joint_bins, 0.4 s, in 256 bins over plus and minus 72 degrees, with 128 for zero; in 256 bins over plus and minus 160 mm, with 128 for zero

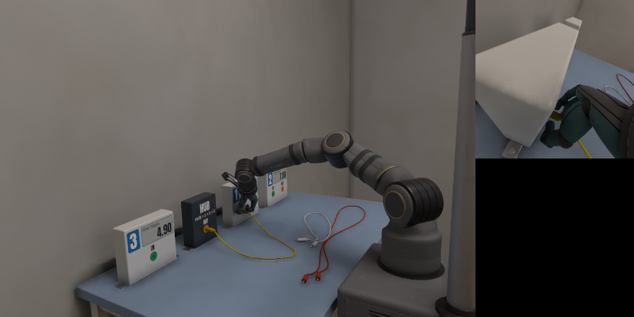R joints 35 64 51 65 97 -67 -47, 648 -160 38, 40 11 -91, -13 -98 -18, 14, tips 13 21 90, 14 58 92, 6 37 60. Torso joints 536. Base. Camera -94 935 489, 56 -81 -18, -83 -56 -5

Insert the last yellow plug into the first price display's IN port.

135 119 129 143 125 134 135 45 128 128 128 128 128 128 128 128 128 128 128 128 128
